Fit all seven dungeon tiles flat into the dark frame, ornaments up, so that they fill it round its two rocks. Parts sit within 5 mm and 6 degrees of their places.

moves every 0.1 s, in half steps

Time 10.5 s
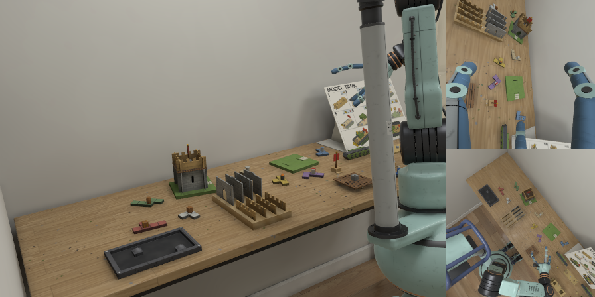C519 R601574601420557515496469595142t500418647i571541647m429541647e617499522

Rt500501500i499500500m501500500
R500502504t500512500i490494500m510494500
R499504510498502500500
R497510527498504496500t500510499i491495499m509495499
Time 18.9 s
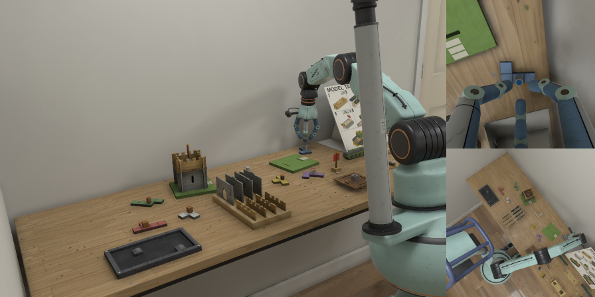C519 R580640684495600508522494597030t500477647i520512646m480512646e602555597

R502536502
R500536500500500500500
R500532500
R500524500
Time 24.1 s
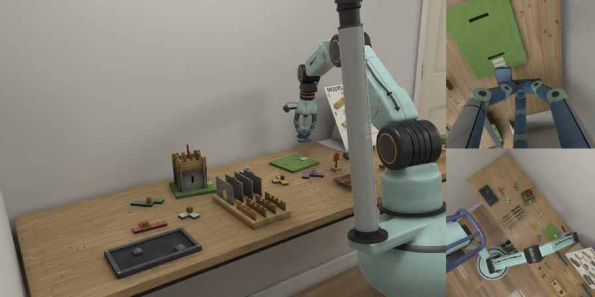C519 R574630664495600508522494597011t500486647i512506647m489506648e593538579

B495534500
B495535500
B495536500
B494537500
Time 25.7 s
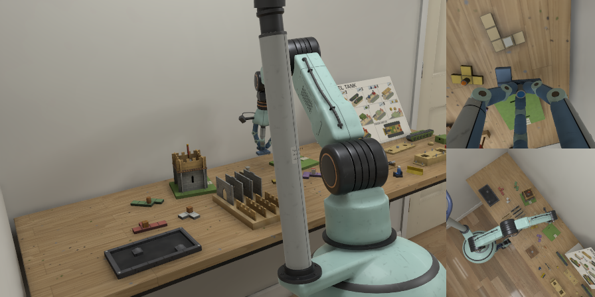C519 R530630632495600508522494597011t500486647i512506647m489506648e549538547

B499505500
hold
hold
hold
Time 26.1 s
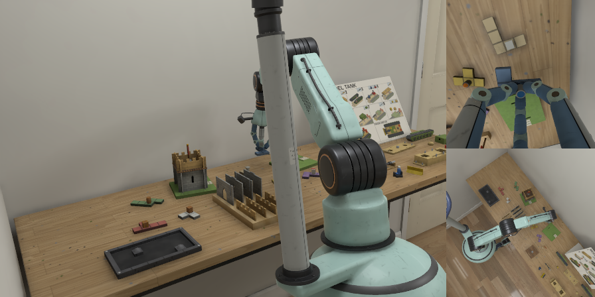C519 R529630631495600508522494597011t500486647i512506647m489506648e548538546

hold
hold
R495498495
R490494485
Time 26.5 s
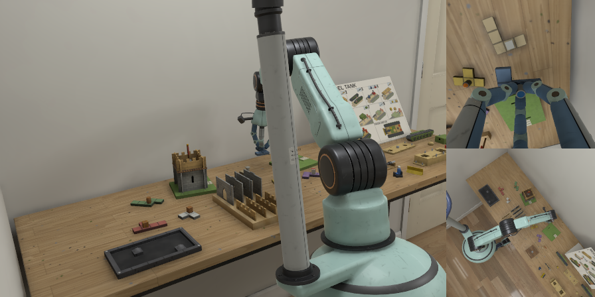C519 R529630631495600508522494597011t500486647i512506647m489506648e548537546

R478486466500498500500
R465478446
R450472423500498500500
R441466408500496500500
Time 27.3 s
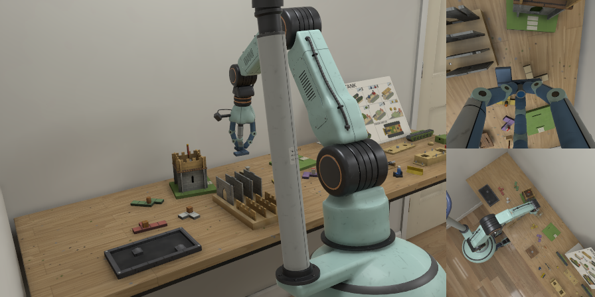C519 R506617597495600508517493598011t500486647i512506647m489506648e543516521

R431470394498496498500
R429478394498496498500
R429494396498496500500
R429510394498496500500
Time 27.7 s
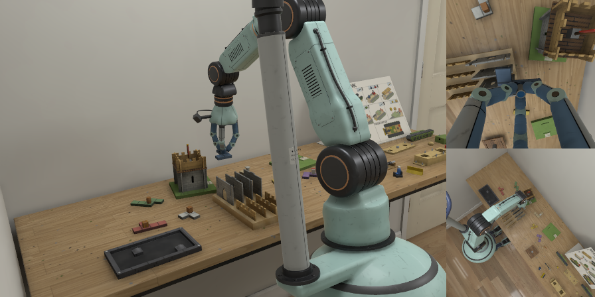C519 R493612577495600508515493599011t500486647i512506647m489506648e542509508

R428520392498496500500
R429526394498496500500
R427528394498496502500
R428530392496494502500
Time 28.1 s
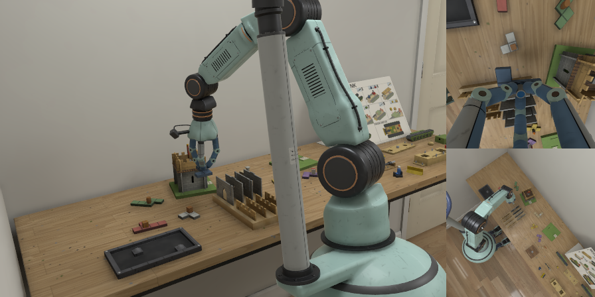C519 R475618550495600508511493599011t500486647i512506647m489506648e538508502

R428530392
R427530394498496500500
R426530392498496500500
R428530392498496500500
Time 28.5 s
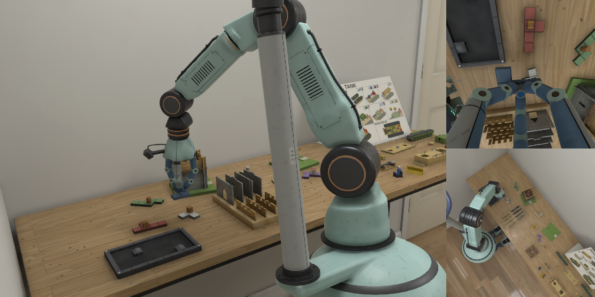C519 R460624526496600507508494599011t500486647i512506647m489506648e529510499

R429528394498496502500
R429528394498496502500
R429530394498496500500
R431528400498496500500
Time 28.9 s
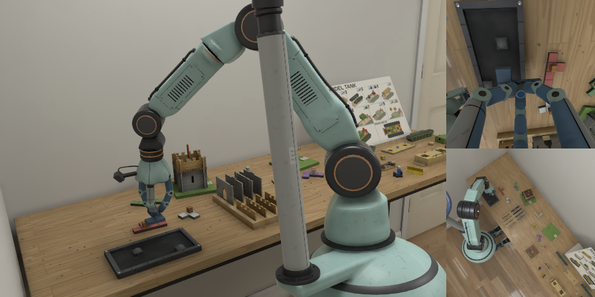C519 R444630502496600506505494600011t500486647i512506647m489506648e517516493

R439524409498496502500
R448520422500496502500
R461516440
R471512459498498500500
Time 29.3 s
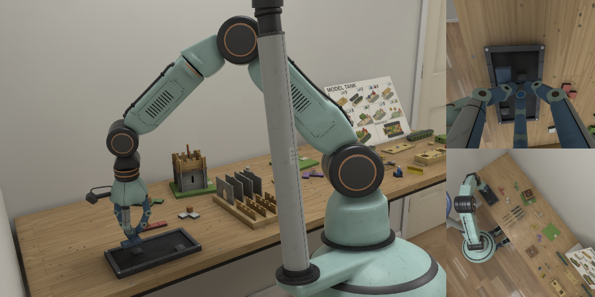C519 R433635485495600507502493600011t500486647i512506647m489506648e507521486

R481506474
R490504485
hold
hold
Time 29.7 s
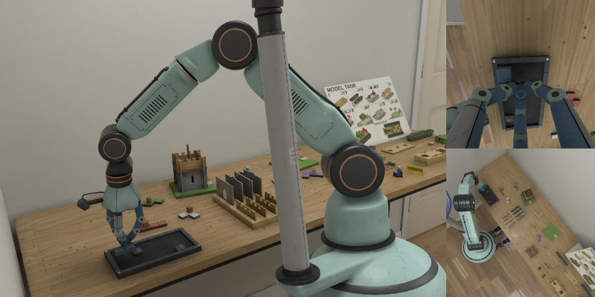C519 R430636481495600506502494600011t500486647i512506647m489506648e504523484

hold
hold
R506504501500500502500
R512512501
R510526499
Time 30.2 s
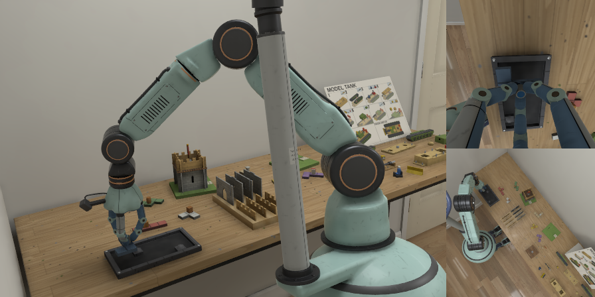C519 R432637481494600506502494600011t500486647i512506647m489506648e505523484

R504538500
R498534500500498500500
R498524500
R500512500
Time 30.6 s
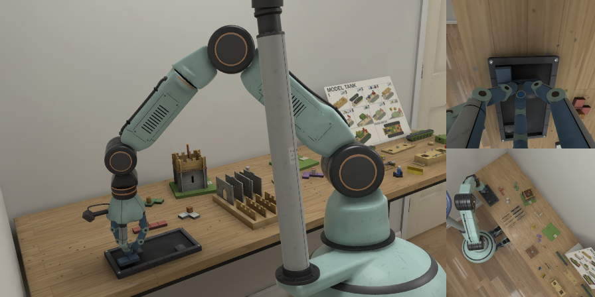C519 R432644481494600506501494600011t500486647i512506647m489506648e502526484

hold
hold
hold
R500506500
R500510500
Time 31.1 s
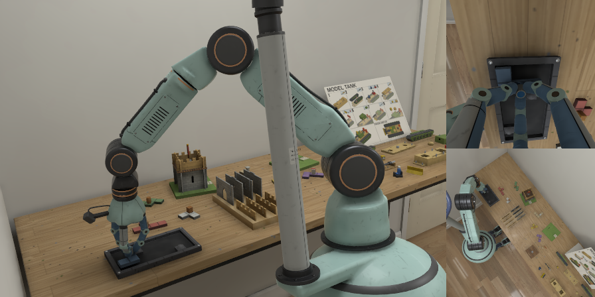C519 R432645481494600506501494600011t500486647i512506647m489506648e501526485

R500510498500502500500
R502508498500504500500
R502508498500504500500
R502508500500504500500
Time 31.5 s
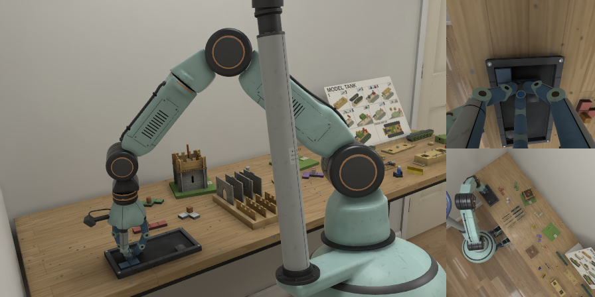C519 R432648481495600506503494600011t500486647i512506647m489506648e501527484

hold
hold
hold
Rt500501500i499500500m501500500
Rt500501500i499500500m501500500
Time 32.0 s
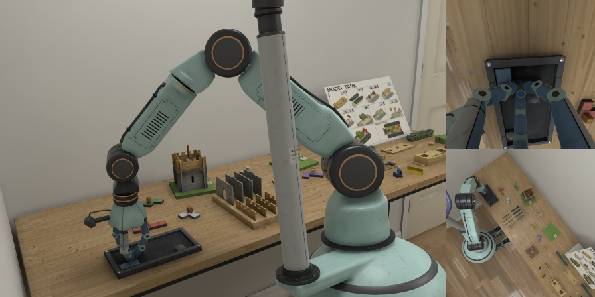C519 R432648481495600506504494600012t500485647i513506648m488507648e500527484

Rt500498500i502501500m498501500
R500498500t500496499i503502499m497502499
R500492500t500489500i509506499m490506499
R502484500t500492500i507505499m491505499
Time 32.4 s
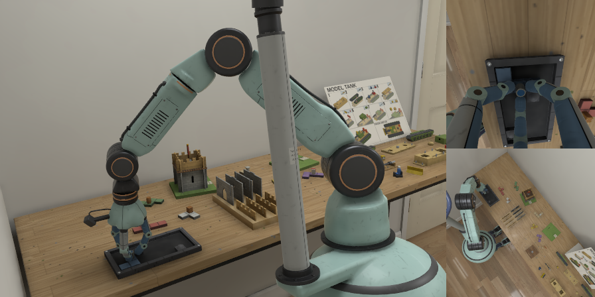C519 R433647481495600506504494600026t500478647i518510647m482510647e501527484

R507470507500500502500t500496500m495503499
R516458518501498506500i501501500
R535454536501492512500
R555454556504488518500
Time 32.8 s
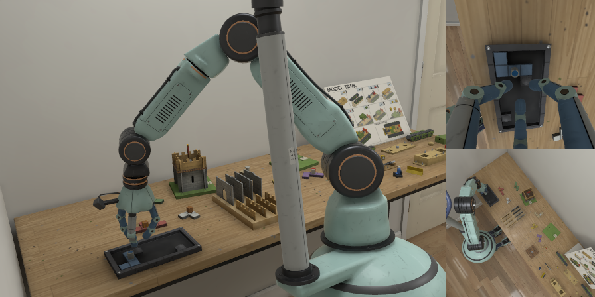C519 R438638487487599507501493600031t500476647i521512647m479511646e509520486

R571462574506488517500
R583472585508486515500
R587478590511484511500
R587478590511484505500
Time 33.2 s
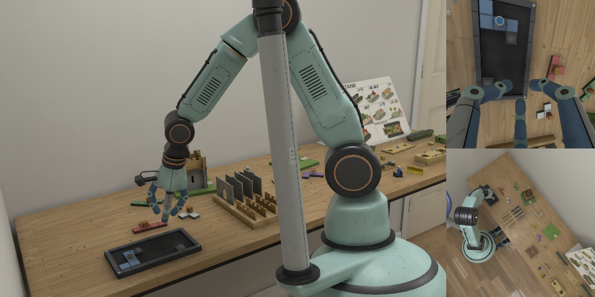C519 R456632505476596511490487599031t500477647i521511647m479511646e529509492

R588478594510484499500
R586478592512486497500
R588478594513486494500
R588478592513486494500
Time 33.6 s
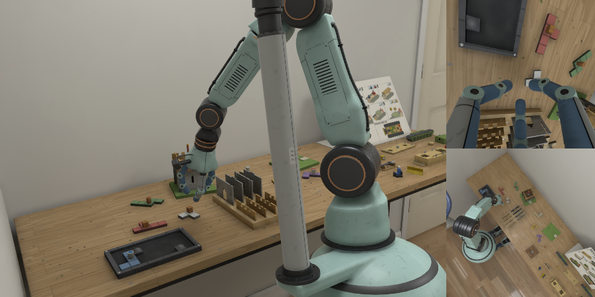C519 R475627526475596516479479595031t500477647i521511647m479511646e544504494

R588480594513486494500
R586482592513486492500
R584486593513486490500
R586488594513486488500
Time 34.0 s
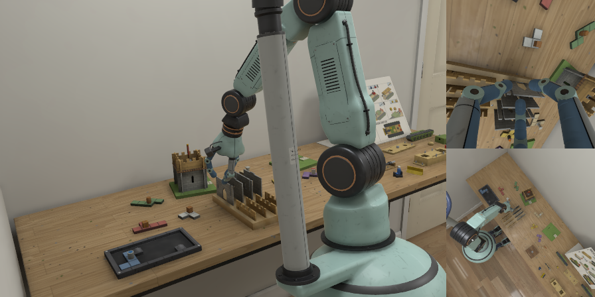C519 R491623544477595521469472591031t500477647i521511647m479511646e553501492

R586494594513486488500
R586498596512488486500
R586500596510488485500
R588502596506486483500
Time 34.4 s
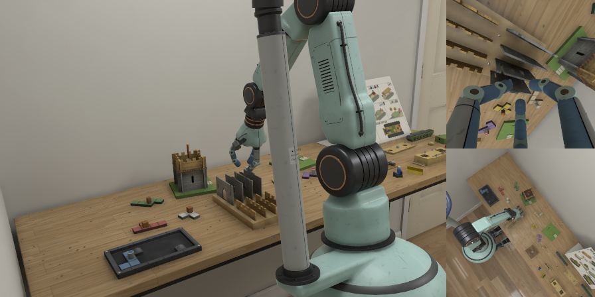C519 R513622567483595527455468584031t500477647i521511647m479511646e554502494

R586508596500486482500
R584518595496486482500
R580532591488486483500
R577544587482488482500
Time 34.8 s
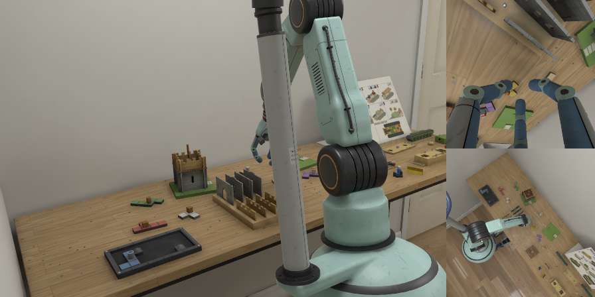C519 R529626584491597521444477580031t500477647i521511647m479511646e553507508

R566550577478488485500
R559548567476490487500
R544538551481492492500
R533530538485494494500
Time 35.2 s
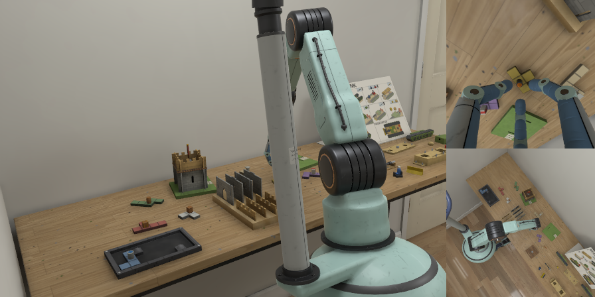C519 R542636598498600504437496577031t500477647i521511647m479511646e553518528

R519518524492496497500
R510510513496498498500
hold
hold
hold
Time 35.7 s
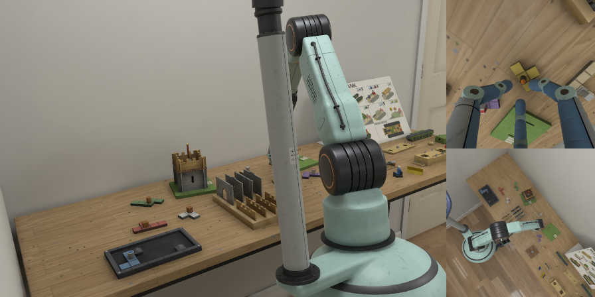C519 R545639602500600499435500576031t500477647i521511647m479511646e553523533

R496516502
R493532507502498500500
R495538507
R498538502
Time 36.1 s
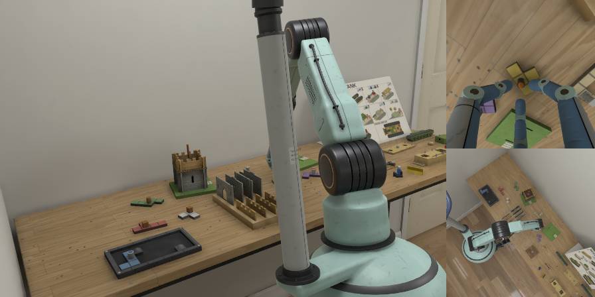C519 R544643603500600500435500576031t500477647i521511647m479511646e552525536

R498532500
R500526500
R500514500
hold
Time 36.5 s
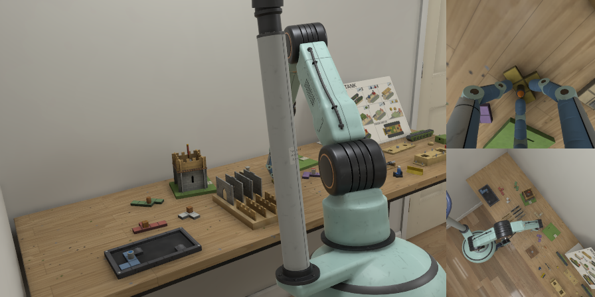C519 R544650603500600500435500576031t500477647i521511647m479511646e552528539

hold
hold
Rt500510500i493497501m506497501
hold
Ri493496500m506497501
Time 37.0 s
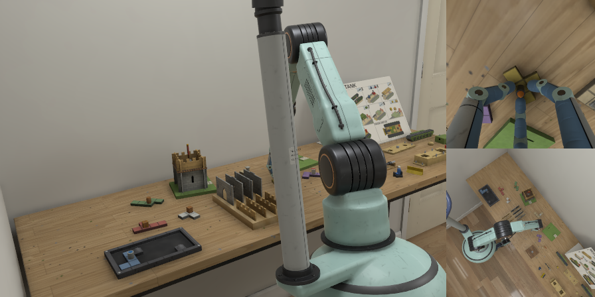C519 R544650603500600500435500576021t500484647i517510648m483510647e552528539

Ri493496499m507496500
Rm505497499
Ri497498499m504498499
Ri496497498m505497498
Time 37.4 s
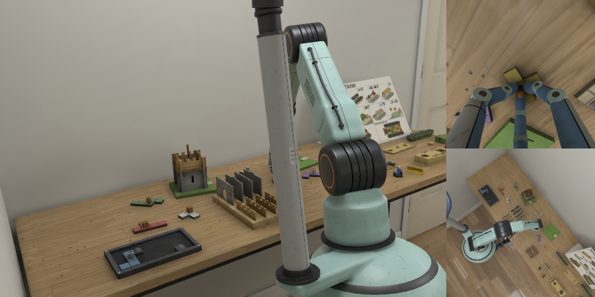C519 R544650603500600500435500576012t500486647i512507648m487507648e552528539

Ri494497497m508496497
Rt500502499i492496495m510496495
Ri490496494m511496494
Rt500504499i489497494m511496494
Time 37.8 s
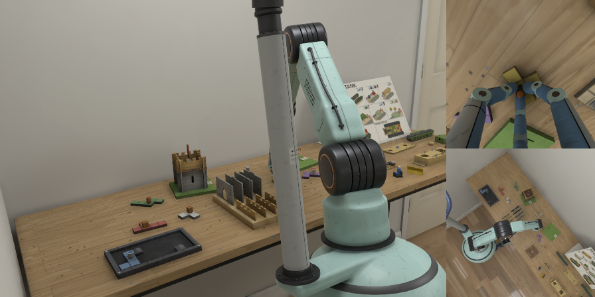C519 R544650603500600500435500576011t500485647i512505647m489506647e552528539

Rt500504498i488497494m512496493
R500498500
R500490500
R500478500
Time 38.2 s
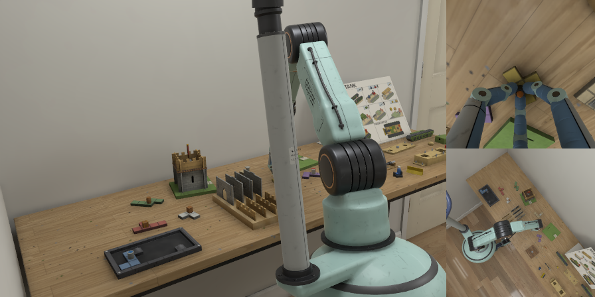C519 R544649603500600500435500576010t500486647i512506647m489506646e552527538

R500452500
R500430500
R500422498
R500428500
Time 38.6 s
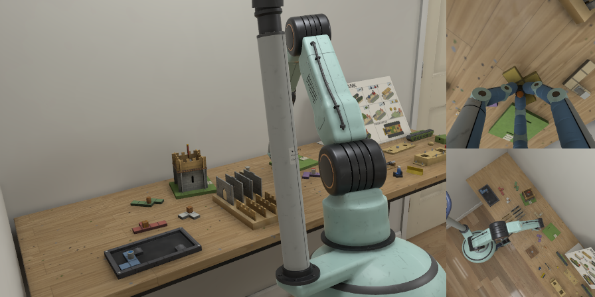C519 R544636602500600501434500576010t500486647i512506647m489506646e553521532

R500454500
R500484500
hold
hold
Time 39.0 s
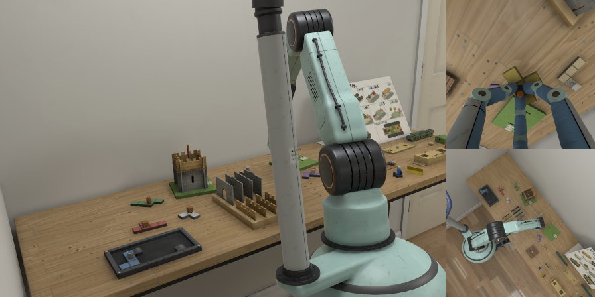C519 R544630602500600500434500576010t500486647i512506647m489506646e553519530

R495498495
R490494487
R478488470500498500500
R464480452500496500500
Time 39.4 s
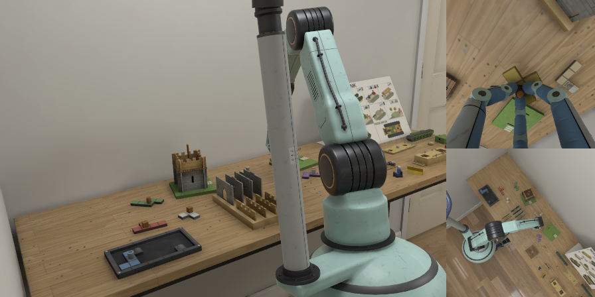C519 R542628599500600500434500575010t500486647i512506647m489506646e553517527

R448474434500494500500
R436472419500492500500
R429474410500492500500
R426482404498492500500
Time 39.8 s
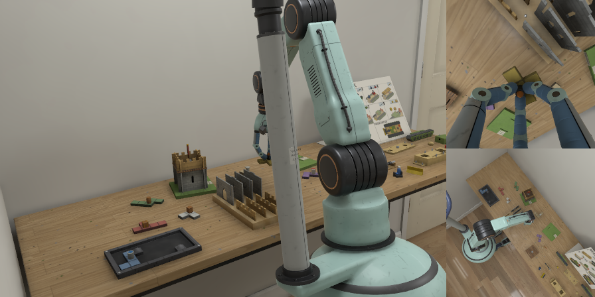C519 R528623582500600501430499572010t500486647i512506647m489506646e550510513

R424490402498490500500
R424496402498490500500
R421500399498492500500
R421500401498492500500
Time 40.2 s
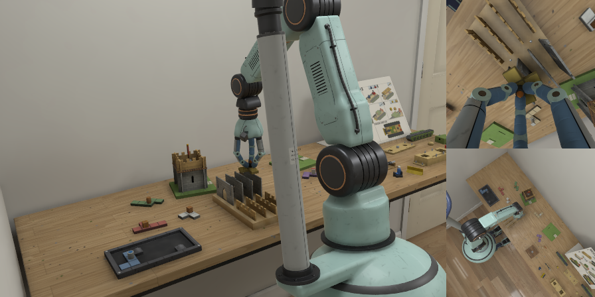C519 R511621560501600501426500567010t500486647i512506647m489506646e549505502

R421500401500490500500
R419502399500490500500
R421510401498492500500
R424518404498492500500
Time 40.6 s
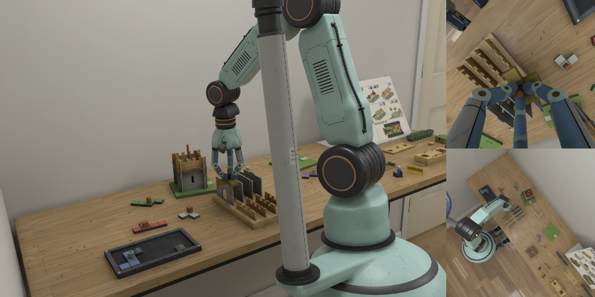C519 R497621541502600502421500562010t500486647i512506647m489506646e547504496

R424528402498492500500
R424538404498492502500
R427542410498492502500
R431544412498492500500
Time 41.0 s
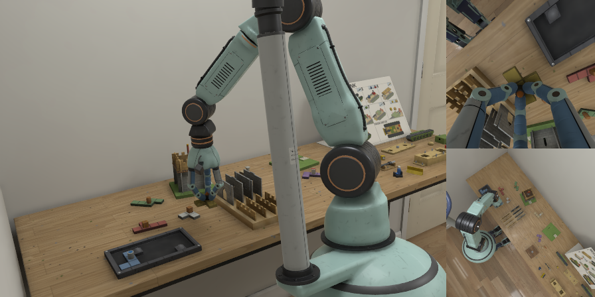C519 R481628520502600502418501557010t500486647i512506647m489506646e537506496

R438540421498492500500
R448534434498494502500
R460526450498496502500
R472518465498496500500
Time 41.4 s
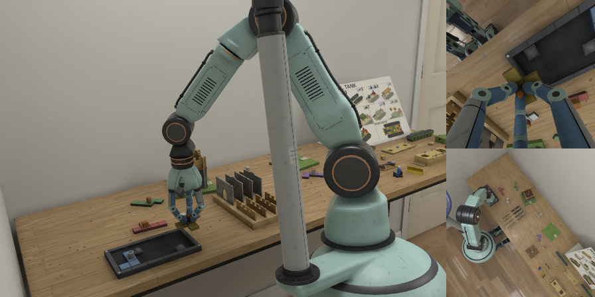C519 R467637503502600502415501552010t500486647i512506647m489506646e526511494

R481510478
R491506489
R496504497
hold
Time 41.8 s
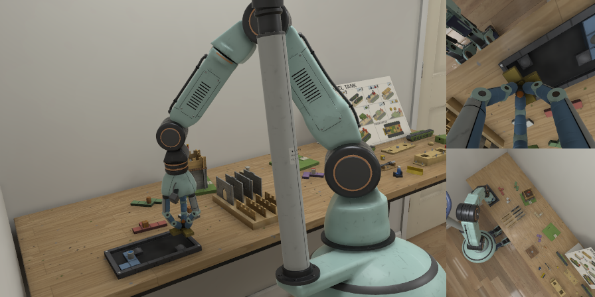C519 R465638500503600502414501552010t500486647i512506647m489506646e523512494

hold
hold
R500504500
R500510500498498500500
R500518502
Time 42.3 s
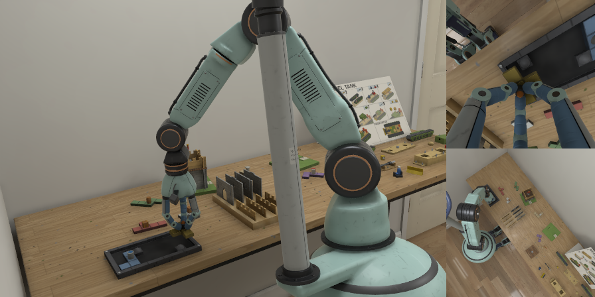C519 R465639500502600501414501551010t500486647i512506647m489506646e522513494

R500524500500500500500
R500526500
R500522500
R500512500
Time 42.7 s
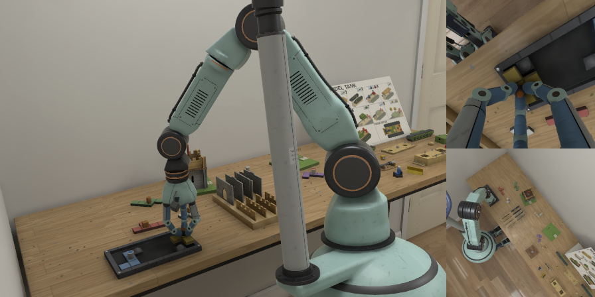C519 R465644500502600501414502551010t500486647i512506647m489506646e519515495

hold
hold
R500506500
R500510500
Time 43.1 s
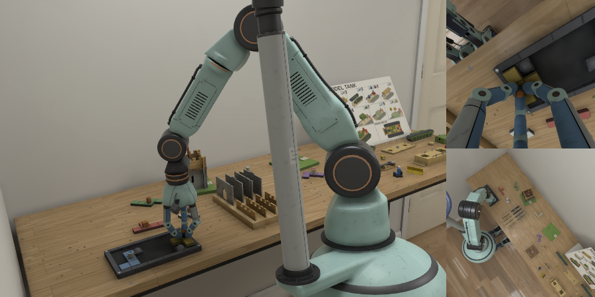C519 R465646500502600501414501551010t500486647i512506647m489506646e518515495

R502510500
R502510498
R502508498
R502506498
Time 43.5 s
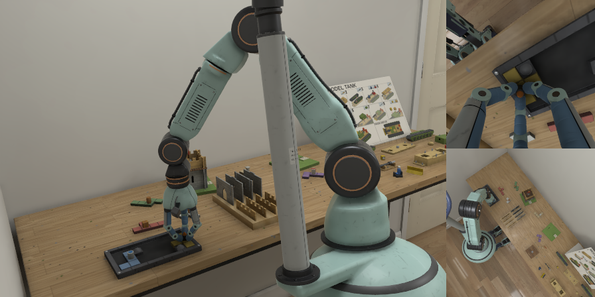C519 R465648500502600501414501551010t500486647i511506647m489506646e517516495

hold
R500502500
hold
hold
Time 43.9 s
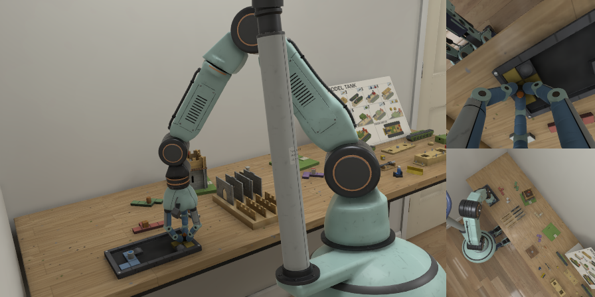C519 R465648500502600501414501551010t500486646i511506647m489506646e517516495

Rt500501500i499500500m501500500
Rt500501500
Rt500499500i501500500m499500500
R500498500t500497499i502501499m498501499
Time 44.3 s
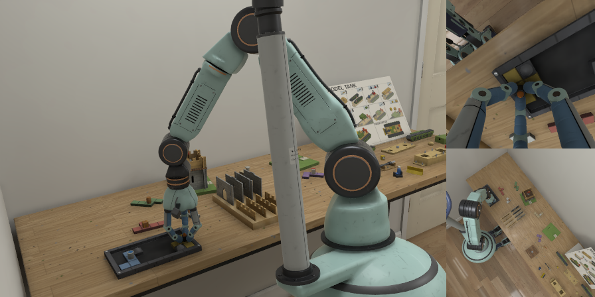C519 R465648499502600501414501551013t500485647i513507647m487507647e517516495

R500492500t500495499i504502499m496502499
R498484500t500491500i508505499m492505499
R493472505500494500500t500494500m493504500
R484462514500486500500i504503500
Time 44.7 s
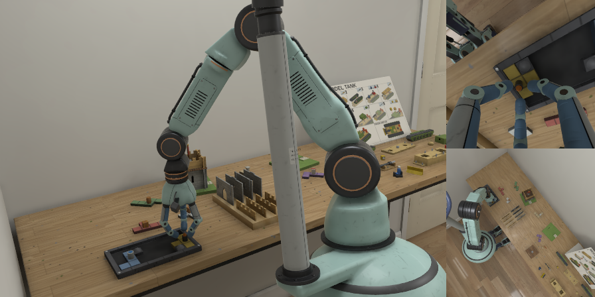C519 R464643500502600501412501548029t500477646i520511646m480511646e519515495

R463462531500468500500t500499500
R443470545500450500500m500501500
R427484559498436500500
R418496568498428502500
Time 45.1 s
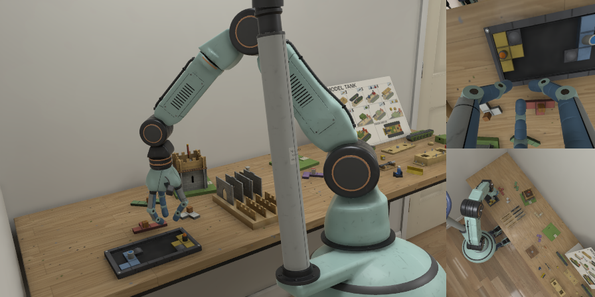C519 R450638511501600500400501510030t500477646i520511646m480512646e516517497

R418502568498428502500
R428502557500436502500
R445502545502450502500
R460502533502462502500
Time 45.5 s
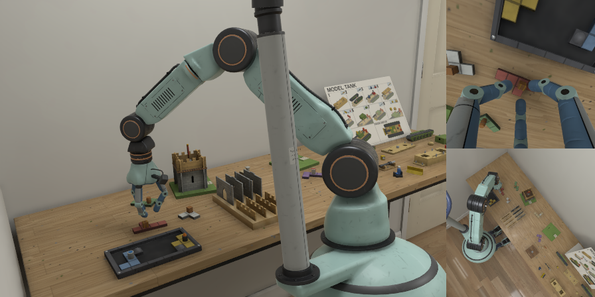C519 R436639523500600500406500466030t500477646i520511646m480512646e507527503

R474502521500476502500
R485502512500488500500
hold
hold
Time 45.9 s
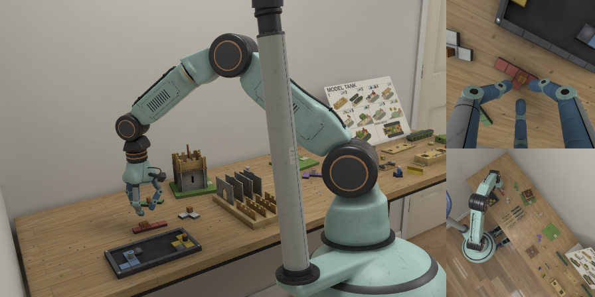C519 R433639525500600500409500458030t500477646i520511646m480512646e504530504

hold
R502514496500500502500
R501530492
R499538494
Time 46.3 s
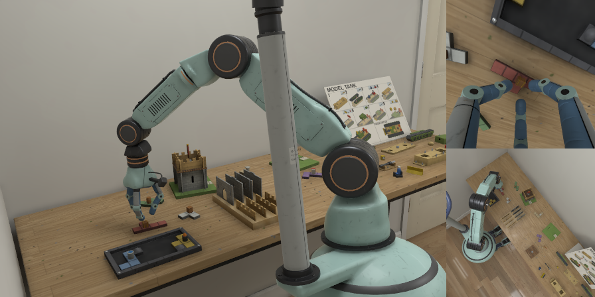C519 R433643524499600500409500458030t500477646i520511646m480512646e503531504

R500538498
R500530500
R502524500
R500514500
